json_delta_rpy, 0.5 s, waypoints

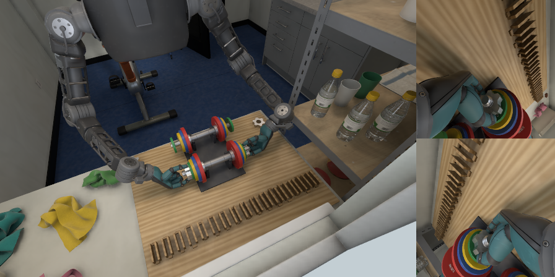R 465 -9 87, -7 100 0, 31 3 -95, 30, tips 13 15 124, 15 78 125, 7 44 66, -10 41 58. L 440 262 84, 6 -100 1, -19 -1 98, 31, tips 17 -15 124, 15 -77 125, 6 -44 66, -10 -42 58. Base. Camera 888 -11 788, -62 16 -77, 32 94 -7

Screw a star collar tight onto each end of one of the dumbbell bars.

{"right": {"position": {"x": -1.4, "y": 0.8, "z": -0.4}, "rotation": {"roll": -1.0, "pitch": 17.6, "yaw": 0.5}, "grip": 0.17, "thumb": {"thumb_x": 7.2, "thumb_y": 28.8, "thumb_z": -7.3}, "index": {"index_x": 3.3, "index_y": -29.6, "index_z": -7.9}, "middle": {"middle_x": 0.0, "middle_y": 1.0, "middle_z": -2.0}, "ring": {"ring_x": 0.0, "ring_y": 1.0, "ring_z": -2.0}}, "left": {"position": {"x": 1.5, "y": 1.3, "z": 0.4}, "rotation": {"roll": 1.3, "pitch": -18.2, "yaw": 0.0}, "grip": 0.17, "thumb": {"thumb_x": -0.4, "thumb_y": -30.8, "thumb_z": -6.9}, "index": {"index_x": 3.9, "index_y": 28.7, "index_z": -7.9}, "middle": {"middle_x": 0.0, "middle_y": -1.0, "middle_z": -2.7}, "ring": {"ring_x": 0.0, "ring_y": -1.0, "ring_z": -2.0}}}
